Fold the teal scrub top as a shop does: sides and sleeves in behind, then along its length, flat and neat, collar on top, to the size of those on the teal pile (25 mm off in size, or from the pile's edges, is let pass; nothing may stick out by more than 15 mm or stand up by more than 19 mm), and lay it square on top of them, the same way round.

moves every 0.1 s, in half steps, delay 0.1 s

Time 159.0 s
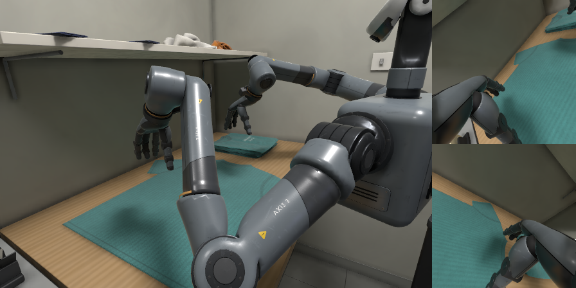C518 R517558472500600500440500580096t517487622i529606624m506607625r482607621e613520490 L459558395499600500561501421096t517513622i529394623m506393625r482393621e499575318

hold
B497500505
B490500517
B481499534
R502496491 L502498491 B472499550
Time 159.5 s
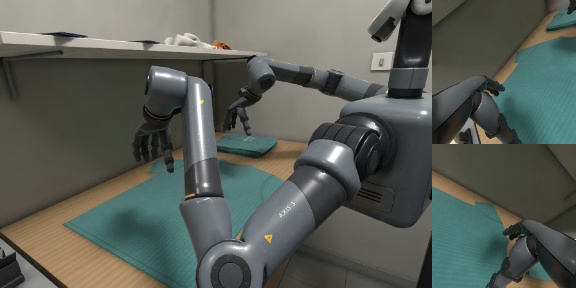C518 R516559468500600500437500578096t517487622i529606623m506607625r482607621e612520488 L460558390499600500563500422096t517513622i529394623m506393625r482393621e501574315

B465498561
R500496494 L502498491 B460498568
B459497571
B460497568
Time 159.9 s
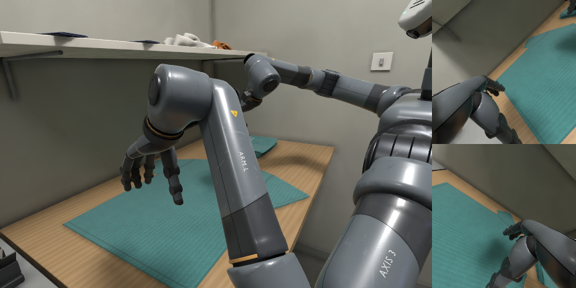C518 R510558436500600500424500565096t517487622i529606623m506607625r482607621e601520476 L469558349499600500576501435096t517513622i529394623m506393625r482393621e522575286

B464498560
B470498548
L500500506 B478499536
R500502506 B487499520
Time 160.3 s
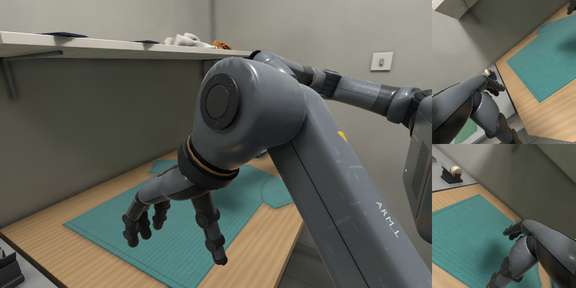C518 R510558407500600500414499551096t517487622i529606623m506607625r482607621e593520462 L486558313499600500586501450096t517513622i529394623m506393625r482393621e550575260

L498502507
R498504507 L496500507
hold
hold
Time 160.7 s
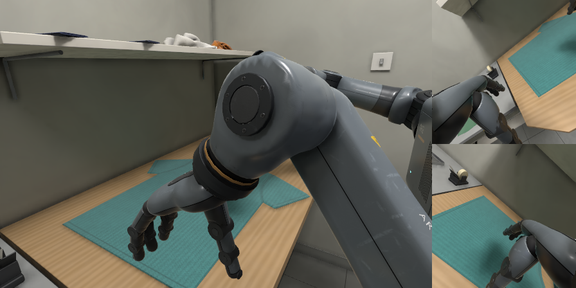C518 R511559404500600500413500549096t517487622i529606623m506607625r482607621e592520459 L488558311499600500587501451096t517513622i529394623m506393625r482393621e556575256

L503500497
hold
hold
R499500502
